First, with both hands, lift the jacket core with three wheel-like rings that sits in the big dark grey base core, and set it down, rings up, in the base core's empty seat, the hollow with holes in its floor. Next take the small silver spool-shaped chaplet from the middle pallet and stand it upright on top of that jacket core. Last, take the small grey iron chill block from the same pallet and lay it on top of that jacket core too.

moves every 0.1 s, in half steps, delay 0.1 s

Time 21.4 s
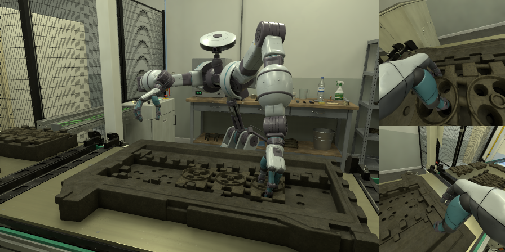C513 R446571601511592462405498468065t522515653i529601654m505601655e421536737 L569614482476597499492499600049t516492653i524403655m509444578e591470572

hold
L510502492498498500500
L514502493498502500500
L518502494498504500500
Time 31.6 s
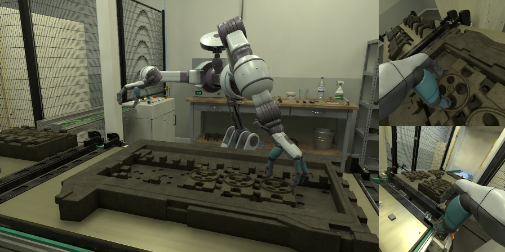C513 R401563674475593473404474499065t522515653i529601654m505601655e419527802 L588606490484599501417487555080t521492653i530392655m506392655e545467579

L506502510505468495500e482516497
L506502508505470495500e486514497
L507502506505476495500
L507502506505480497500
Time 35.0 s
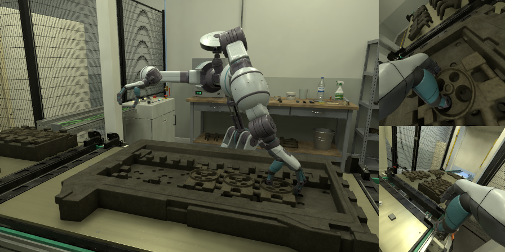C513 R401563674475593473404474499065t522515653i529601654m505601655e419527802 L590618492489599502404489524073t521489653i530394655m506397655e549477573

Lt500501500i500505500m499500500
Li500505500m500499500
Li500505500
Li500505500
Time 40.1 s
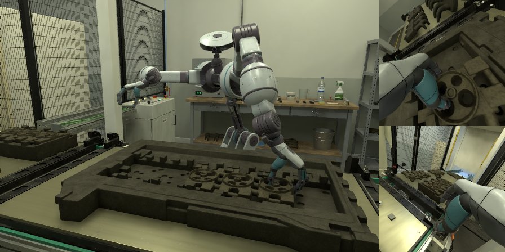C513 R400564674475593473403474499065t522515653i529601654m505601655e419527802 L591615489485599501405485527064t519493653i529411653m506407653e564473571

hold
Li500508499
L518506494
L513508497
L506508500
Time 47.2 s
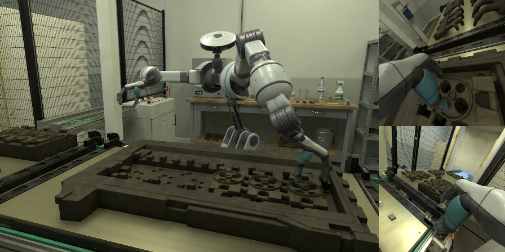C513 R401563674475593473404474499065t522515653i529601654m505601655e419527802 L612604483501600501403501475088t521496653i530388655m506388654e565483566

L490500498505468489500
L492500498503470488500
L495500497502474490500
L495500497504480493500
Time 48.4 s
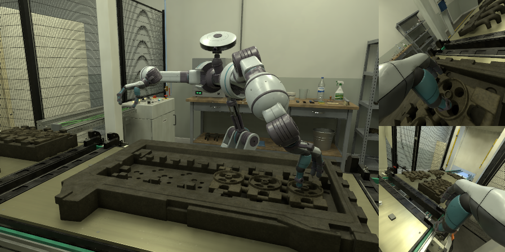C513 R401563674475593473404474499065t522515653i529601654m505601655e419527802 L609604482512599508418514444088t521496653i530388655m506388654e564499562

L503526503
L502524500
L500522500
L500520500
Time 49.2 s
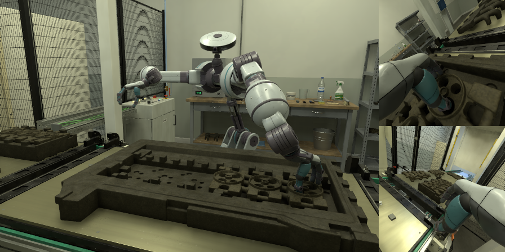C513 R401563674475593473404474499065t522515653i529601654m505601655e419527802 L610611483513599508418515444089t521496653i530388655m506388653e564505560

hold
L500512498500500498500t500498500i500502500m499502501
L500512500503500495500t500495500i500505500m499505501
L500510500t500495500
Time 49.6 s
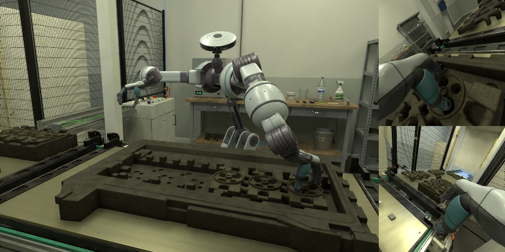C513 R401563674475593473404474499065t522515653i529601654m505601655e419527802 L610612483515598509419517445088t521496653i530389655m506387653e563507560

Lt500499500i500505500m500505501
L506508500i500505500
L511508499498498501500
L518508494498496501500m500505500
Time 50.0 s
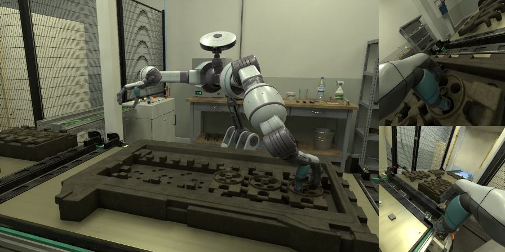C513 R401563674475593473404474499065t522515653i529601654m505601655e419527802 L610612483517598511419520445085t521496653i530394655m506389654e563508560

L523508491500496502500m500505500
L527510492500496502500m500505500
L528510495m501500500
L528510495498498501500t505489502i500504500m501501501
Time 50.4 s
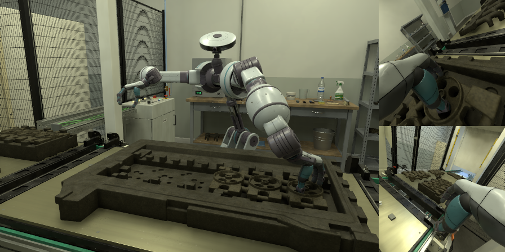C513 R400563674475593473404474499065t522515653i529601654m505601655e419527802 L613611482516598512420520443085t516500652i530397655m505393654e566510559

L528510497
L523510498
hold
hold
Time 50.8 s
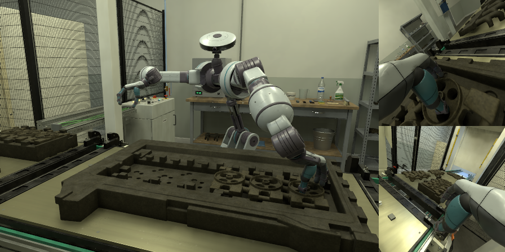C513 R400563674475593473403474499065t522515653i529601654m505601655e419527802 L615611481515598511420519443086t512503652i530399655m505394654e567511559

hold
L510508501498496500500
L508506502
L512506501498496500500
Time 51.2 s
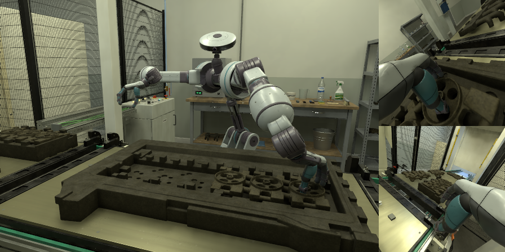C513 R401563674475593473404474499065t522515653i529601654m505601655e419527802 L615611481516598511421519442086t513502652i530399655m506393654e567510559

L517506498498494500500e506510500
L522506495e509518496
L524506494m500501500
hold
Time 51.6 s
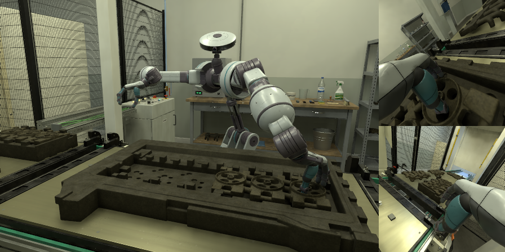C513 R400563674475593473404474499065t522515653i529601654m505601655e419527802 L617611481516598511421519441085t511502652i530400655m506393654e568512559

hold
Lt511488502
hold
L511506499
L516506496500498500500
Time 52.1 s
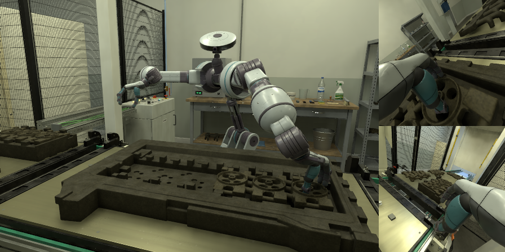C513 R401563674475593473404474499065t522515653i529601654m505601655e419527802 L617611480516598511421519441084t511501652i530400655m506393654e568512559

L520506493500500502500
L525506490498500501500
L528506489498500500500
L530508489498500500500
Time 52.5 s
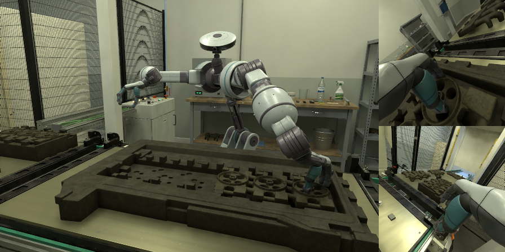C513 R400563674475593473404474499065t522515653i529601654m505601655e419527802 L619611479515598512420519443084t510501652i530400655m506394654e570514558

L527510490
L525512492498498500500
L522514493
L522516495
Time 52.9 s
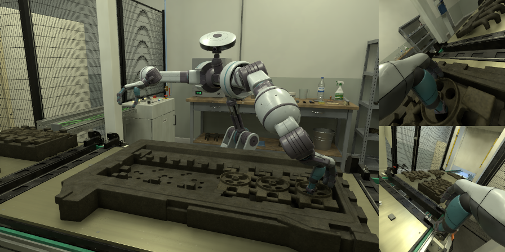C513 R400563674475593473403474499065t522515653i529601654m505601655e419527802 L622611478515598512419519444084t509501651i530400655m505394654e572516558

L517518496
L511518497
L504518499
L498518501
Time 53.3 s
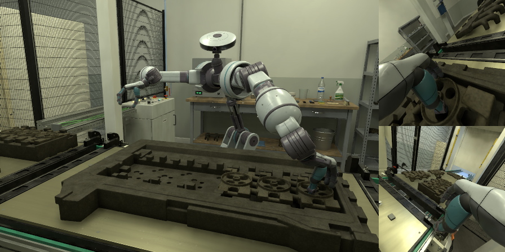C513 R400563674475593473403474499065t522515653i529601654m505601655e419527802 L622612478515598512419519445084t509500651i530400655m506393653e572516558

L495518503
L497516503
L500516502
Lt508490502i498503500
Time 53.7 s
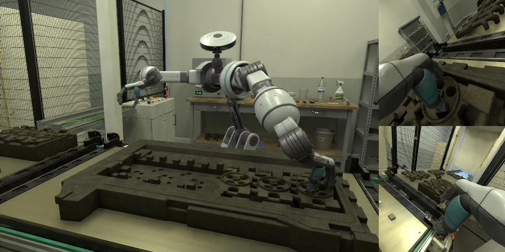C513 R401563674475593473404474499065t522515653i529601654m505601655e419527802 L621612478516598511419520445083t513497652i531399655m507390654e571515558

Lt508489501m499506500
Lt508489501i498505499
L510512501
L516508500t508487501i498507499m499507500
L519506497
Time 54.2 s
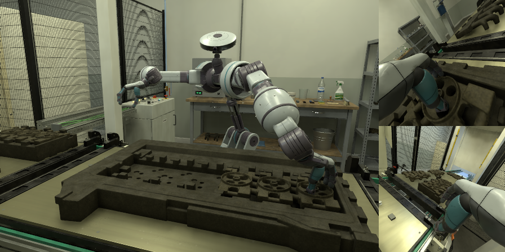C513 R401563674475593473404474499065t522515653i529601654m505601655e419527802 L621612478516598511419519445082t512497652i531399654m506391653e571515558

L522506495t510483502i499506500
L524508494t511481502
L522508495i500506500m500504501
L517510498t509481500i500505499m500504500
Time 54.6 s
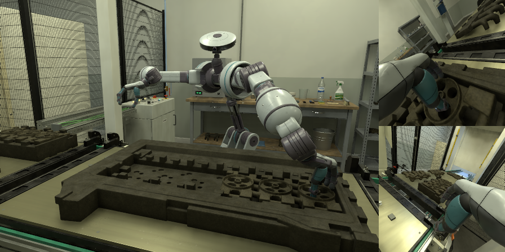C513 R401563674475593473404474499065t522515653i529601654m505601655e419527802 L623612477515598511419519444074t512494652i530405654m506396654e573516558

L514514502t510481500i500505499m500504500
L505514505t511480501
L496514507t511479501i500505500
L497514505i499507500m500503500
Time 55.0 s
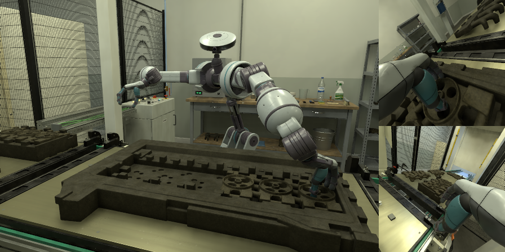C513 R401563674475593473404474499065t522515653i529601654m505601655e419527802 L622613477515598510419518444071t513493652i530405654m506398654e572516558

Lt507480500i499509499m500505499
Lt506480499i499511498
L503514505t506479499i498512498m500506499
hold
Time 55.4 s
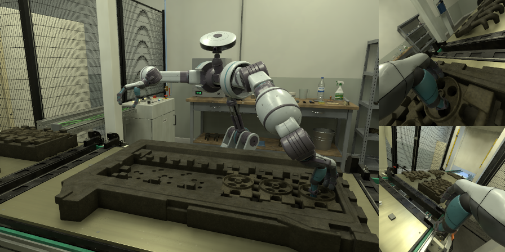C513 R401563674475593473404474499065t522515653i529601654m505601655e419527802 L622613477515598510419518444070t514491652i531404654m506397654e572516558

R500500500 L503512503t504484500i499509499m500504500
R495500513 L501506502t501495500i500503500m500501500
R489498528501504502500 L498500501t500501500i500499500m500499500
R483496543501506504500e510494540 L498486501
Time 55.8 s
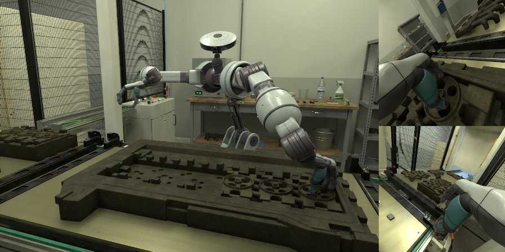C513 R399563677474593474404473500065t522515653i529601654m505601655e419527805 L622612477515598511419518444072t514492652i532403654m506396654e572516558

R478496554501506504500e516492552 L498474500t500501500i500499500m500499500
R476494562503506505500e519494556 L500462502i500499500
R475496564503506505500e520498557 L498458501498502500500t503503500i500493500m500496500
R476498562503506505500e521500555 L491466504498510501500t505504500i499489500m500495500
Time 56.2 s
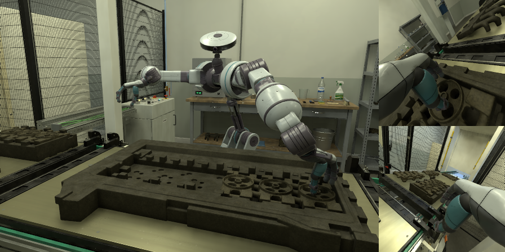C513 R394562690469592476405469504065t522515653i529601654m505601655e423526816 L621605477515598510419518444076t515493652i531400654m506395654e571510559

R476498560503506505500e521500553 L482476508497518503500t506502501i499490500
R475498558501506504500e524498552 L474484512497526505500t504500501e458424520
R474498559501506504500e526498552 L469488517495532505500t502498500m500499500
R475496558503506505500 L466488518495536505500t501498500
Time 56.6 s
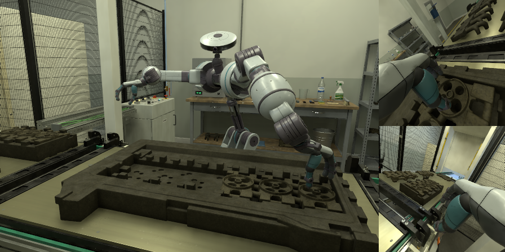C513 R389561703465591479406466508065t522515653i529601654m505601655e429526828 L616602479513599505410513459084t520495653i530390654m506391654e564494563

R478498554503506503500 L466490518494536507500t501499500
R485496542501504502500 L465492516494536507500
R491498529501504502500 L465494516494536507500
R495500513 L467494514494536507500
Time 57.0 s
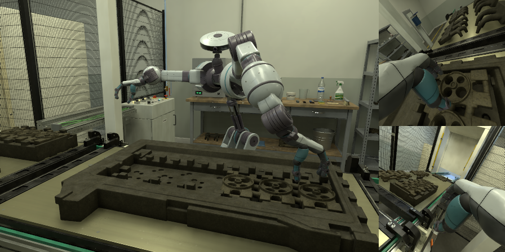C513 R385560712462591481407464511065t522515653i529601654m505601655e433526835 L609600483508600497401507485083t521494653i530390654m506391654e558478570

L467492514494536507500e509438529
L467492514494536507500e532436527
L469492517494536507500e541440525
L467492514494536509500e543446526
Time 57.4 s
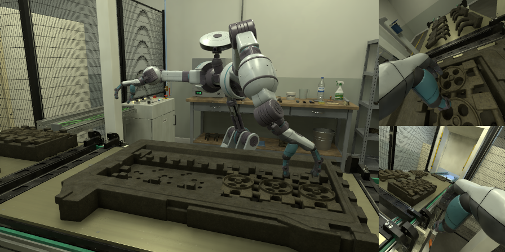C513 R385560713462591482408463511065t522515653i529601654m505601655e433526836 L601598486501600492401502512083t521494653i530390654m506391654e562465576

L467494514496536509500e543454524
L467492514496536507500e546458522
L465490514494536507500e546460522
L469496515494534509500e546468520
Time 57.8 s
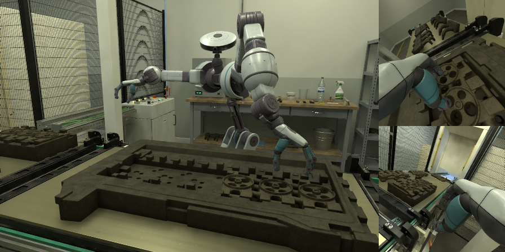C513 R385560713462591482408464511065t522515653i529601654m505601655e433526835 L593596489493599489408498539083t521494653i530390654m506391654e571456581

L470494513494534509500e547472518
L470492513494536509500e553474518
L467492514494536509500e564478516
L469496515496536509500e583486515
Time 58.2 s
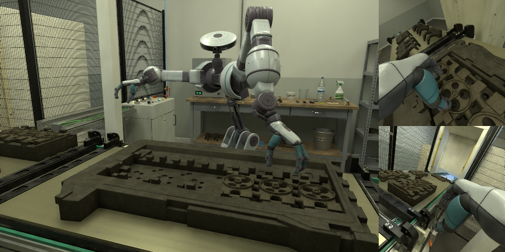C513 R385560713462591482408463511065t522515653i529601654m505601655e433526835 L587595492485598488420495560083t521494653i530390654m506391654e579451584

L470494513496536509500e600494513
L470494513494536509500e594500514
L468494512494536509500e583504513
L468496512494536509500e581510513
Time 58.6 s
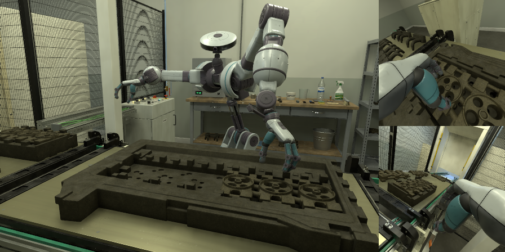C513 R385560713462591482408463511065t522515653i529601654m505601655e433526835 L579594495476597489440494579083t521494653i530390654m506391654e597449587

L466492510494536509500e586514512
L468494512496536509500
L470494511496536509500
L472496513494536509500
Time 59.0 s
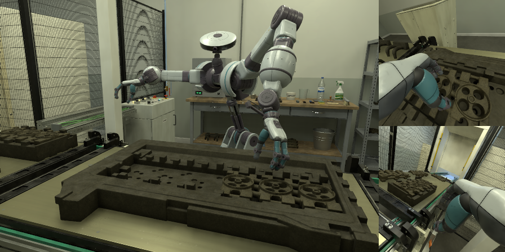C513 R385560713462591482408464511065t522515653i529601654m505601655e433526835 L571592498468595493464495593083t521494653i530390654m506391654e614451589

L468494512494536509500
L468494510496534509500
L470496511496532507500e564538508
L475496508496528507500e558538507
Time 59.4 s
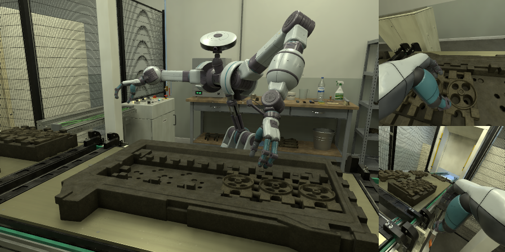C513 R385560713462591482408463511065t522515653i529601654m505601655e433526835 L564591501462592498490498599083t521494653i530390654m506391654e629458591

L482496508499522506500e544532505
L486496505499516504500e530522504
L491498504497510503500e518516501
Le510508501
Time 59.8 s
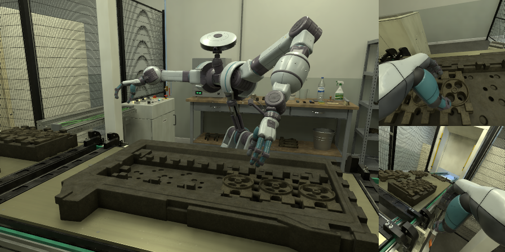C513 R385560713462591482408463511065t522515653i529601654m505601655e433527835 L559590503459591502506500600083t521494653i530390654m506391654e639465592

L498500500500502502500
hold
hold
L487500509t500498500i500503500m500502500
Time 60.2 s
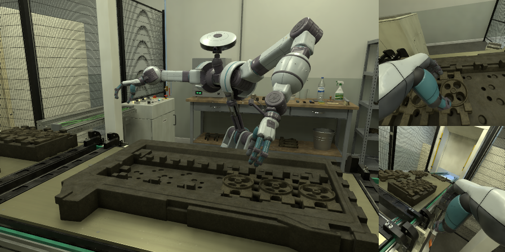C513 R385560713462591482408463511065t522515653i529601654m505601655e433527835 L559590503458591502507501600083t521494653i530390654m506391654e640465592

L470500521t500494500i500506500m500505500
L445500536i500506500
L428500548502500500500t500495500i500506500m500505500
L417502557t500495500i500505500m500505500
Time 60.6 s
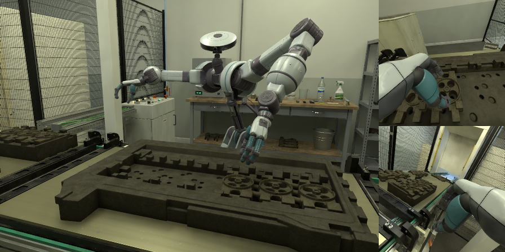C513 R385560713462591482408463511065t522515653i529601654m505601655e433527835 L551589508458591502507501600073t521489653i530396654m506395654e640466592

L410504561501500502500m500505500
L407504563m500501500
L408502561t500492500i499506500m500502500
L406502560500502502500t500499500i500501500m500501500
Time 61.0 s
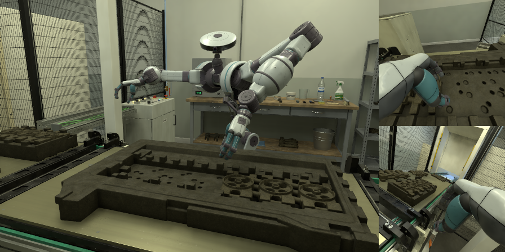C513 R385560713462591482408463511065t522515653i529601654m505601655e433527835 L529590523457590503506500600062t521483653i530402654m506400654e637472586

L405502558t500497500i500502500m500502500
L403502556501500502500t500503500i500497500m500500501
L402502553t500502500i500498500
L399502548
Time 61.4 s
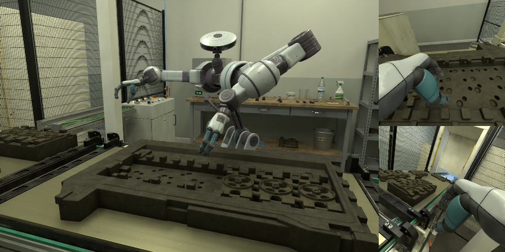C513 R385560713462591482408463511065t522515653i529601654m505601655e433527835 L508590536456590503506500600062t521483653i530401654m506400655e632484577

L400504544
L424504532m500500499
L450502518
L461498515
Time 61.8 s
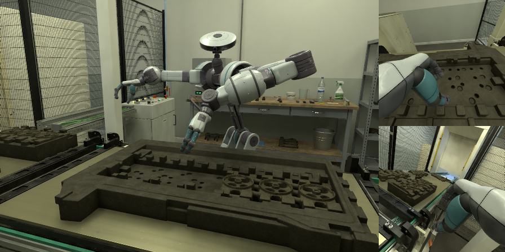C513 R385560712462591482408463511065t522515653i529601654m505601655e433527835 L491590543456590503506499600062t521483653i530401654m506401654e627506568

L463500515
L462502513
L460504510
L456504511e469660500
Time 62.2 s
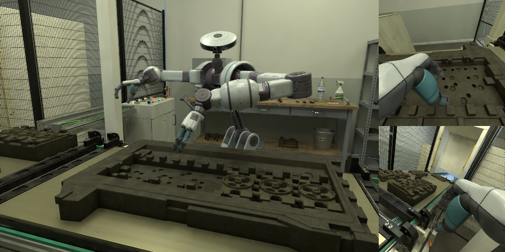C513 R385560713462591482408463511065t522515653i529601654m505601655e433527835 L483590546456590504507499600063t521483653i530401654m506400654e625534566

L449502514e452638502
L446500517
L439502519
L420504521
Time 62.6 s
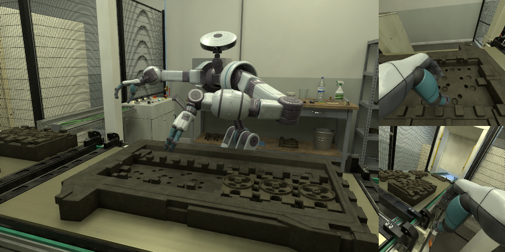C513 R385560713462591482408463511065t522515653i529601654m505601655e433527835 L473590548456590503507500600063t521483653i530401654m506400654e616555566

L401504524500498498500
L392504528
L389502531
L391502530e379536512
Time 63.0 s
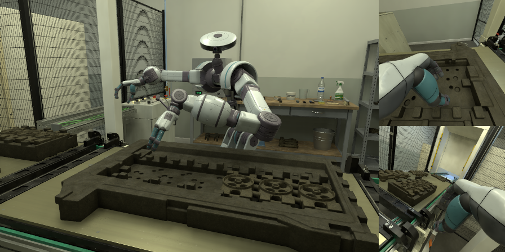C513 R385560712462591482408463511065t522515653i529601654m505601655e433527835 L449590555457590504506499600063t521483653i530401654m506400654e585578569

L393500530498500500500
L394500528
L394502528e396492512
L392504528e402466504
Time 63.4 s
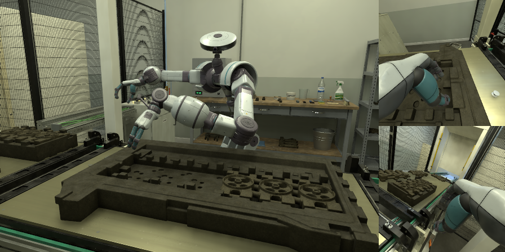C513 R385560713462591482408463511065t522515653i529601654m505601655e433527835 L425590562458590504507499600063t521483653i530401654m506400654e560580572

L394502526e403460506
L394504528500500500500e404460512
L396506527e408456513
L403522525e414468521
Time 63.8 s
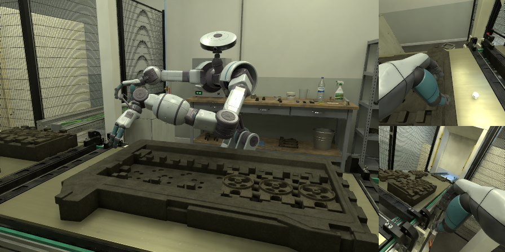C513 R385560713462591482408463511065t522515653i529601654m505601655e433526835 L405590568458591503507499600063t521483653i530401654m506400654e543574574

L412542521e428476523
L430560517500498502500e445488523
L449572512e462502521
L469576507e478502513
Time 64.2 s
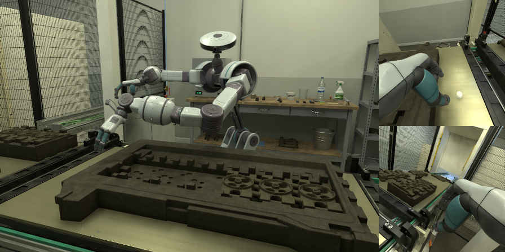C513 R385561713462591482408464511065t522515653i529601654m505601655e433527835 L386602573459591503506500600063t521483653i530401654m506400654e524568580

L481562501e490500508
L490546499
L495534503
L498516500
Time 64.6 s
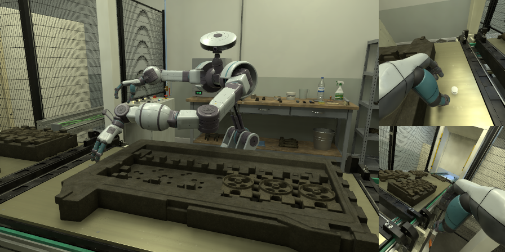C513 R385560713462591482408463511065t522515653i529601654m505601655e433526835 L382612574458591503506500600063t521483653i530401654m506400654e522569582

hold
hold
hold
L489506503t500497500i500502500m500502500
